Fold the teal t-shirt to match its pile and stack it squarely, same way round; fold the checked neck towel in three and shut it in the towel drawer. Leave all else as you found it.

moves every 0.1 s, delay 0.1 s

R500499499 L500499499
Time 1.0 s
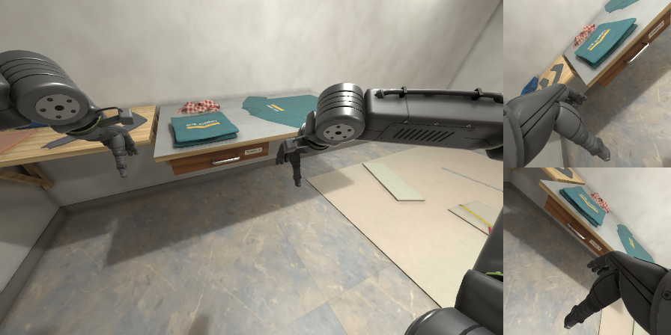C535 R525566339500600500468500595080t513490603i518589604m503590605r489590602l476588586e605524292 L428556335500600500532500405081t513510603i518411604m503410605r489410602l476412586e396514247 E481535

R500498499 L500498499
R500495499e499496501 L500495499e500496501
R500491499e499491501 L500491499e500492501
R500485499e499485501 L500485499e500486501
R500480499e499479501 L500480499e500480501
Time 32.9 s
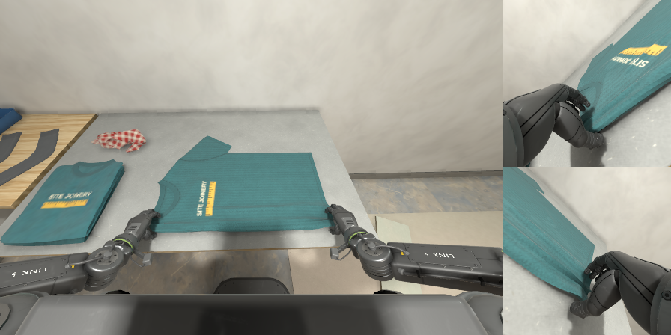C552 R572647305499596529497471596052t513506604i518571605m503570605r489571602l477573592e629566251 L418647301499596529503529404051t513493604i518429606m504429605r489429602l477427592e373559240 E500552

R501481497493500500500 L501481497494500500500
R500474497494500500500t500501500 L500474497494500500500
R500468499494500500500 L501467500494500499500
R499465502494500500500 L501465503494501499500
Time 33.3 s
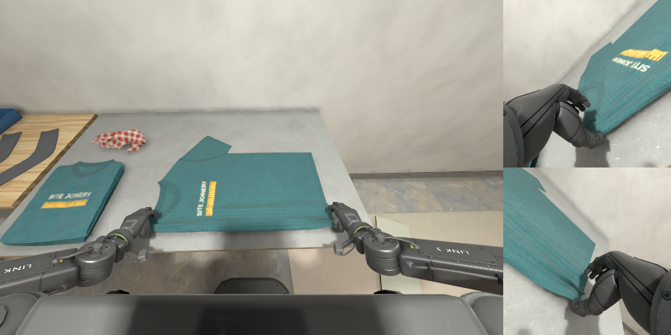C552 R572642305499598522498478598050t513508604i518571605m503570605r489571602l477573592e630562248 L418642300499598522503522402051t513492604i518429606m504429605r489429602l477427592e373555235 E500552

R499473503 L501473503
L501484502
hold
hold
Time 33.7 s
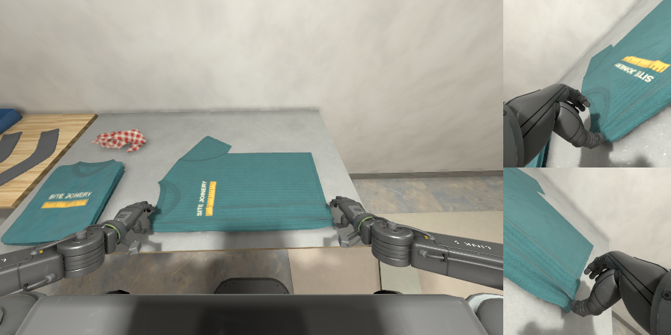C552 R571634305499598517498483598050t513508604i518571605m503571605r489571602l477573592e631558243 L418634301500598517503517402051t513492604i518429606m504429605r489429602l477427592e373550230 E500552

hold
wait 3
R501499499
hold
hold
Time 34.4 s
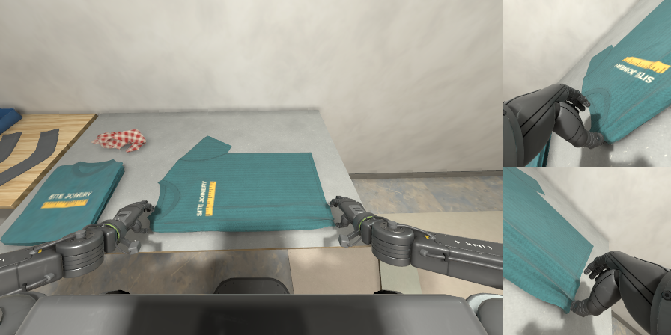C552 R571634305499598517498483598050t513508604i518571605m503571605r489571602l477573592e631558243 L418633301500598517503517402051t513492604i518429606m504429605r489429602l477427592e373550229 E500552

hold
R500496510499500500500 L500495510499500500500
R499491522498500500500 L500491522498500500500
R498486539496500499500 L500486540496500500500
R497483553495500499500 L500484553495500500500
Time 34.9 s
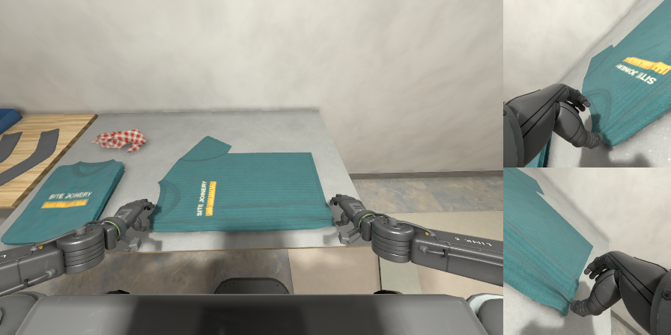C552 R572633307499599517498483599050t513508604i518571605m503571605r489571602l477573592e631558244 L418633302500599517503517401051t513492604i518429606m504429605r489429602l477427592e373551231 E500552

R496485562494500500500 L500485562494500500500
R496488566494500500500e488501549 L500488566494500500500
R496494566495500500500e485500551 L501493566494500500500
R497498566495500500500e481500552 L500498566495500500500
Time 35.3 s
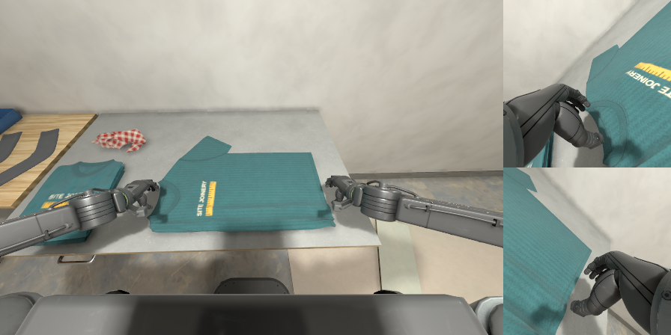C552 R571629325500599510497490599050t513508604i518571605m503571605r489571602l477573592e629559256 L418629320500599510503510401051t513492604i518429606m504429605r489429602l477427592e373555241 E500552

R497505566496500500500e478499552 L500504566496500500500
R497511566496500500500e474501552 L499511566496499500500
R498518565496500500500 L499518565496499500500e522517557
R499522564497500500500 L498523563496499500500e526515557
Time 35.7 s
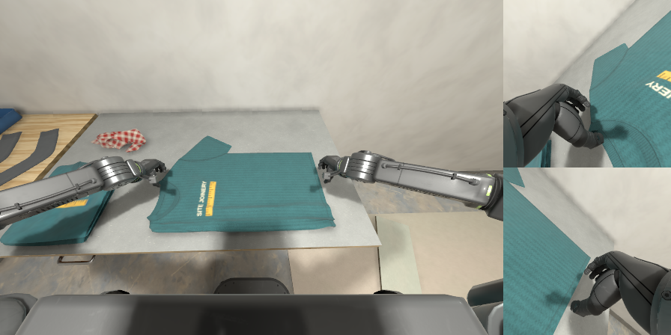C552 R570629343500600505497495600050t513508604i518571605m503571605r489571602l477573592e622559272 L418629339500600505502505400051t513492604i518429606m504429605r489429602l477427592e376561258 E500552

R499523555498500500500 L498524554
R499521543499500500500 L498521543499500500500
R500514526 L499513526
L499507512
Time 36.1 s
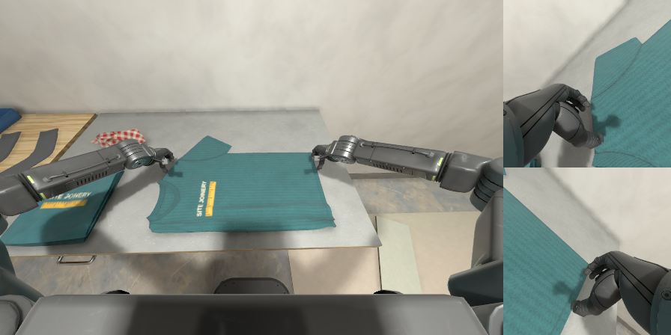C552 R569636364499600500497500600050t513508604i518571605m503571605r489571602l477573592e613561285 L417636359500600500503500400050t513492604i518429606m504429605r489429602l477427592e384566273 E500552

hold
hold
hold
hold
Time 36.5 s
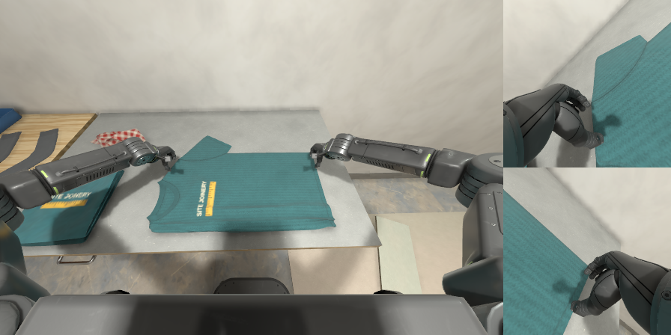C552 R569638367500600500497500600050t513508604i518571605m503571605r489571602l477573592e610562288 L417638363500600500503500400050t513492604i518429606m504429605r489429602l477427592e386567276 E500552

R499504499t500495500i500505500m500505500r500505500l500504499 L500503500t500505500i500495500m500495500r500495500l500498500
R499507498 L501507500
R498512498 L501511500
R498515498l500502500 L501515501l500498500
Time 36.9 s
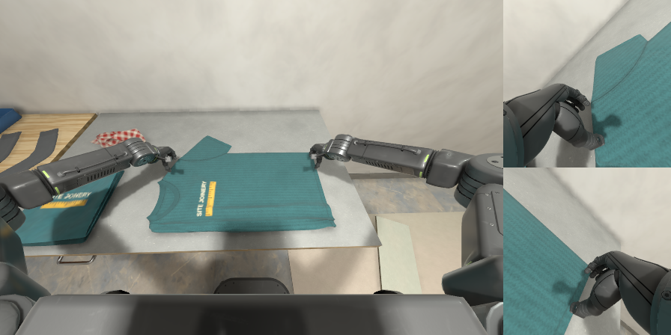C552 R569639367500600501497499600057t513505604i518574605m503574605r489574602l477576591e610563288 L417639363500600500503500400058t513495604i518425606m504426605r489425602l477425592e386567276 E500552

R498518498l500501500 L500517501l500498499
R498519498 L500519500l500498499
R499519499 L500520500
R500518499 L501519499
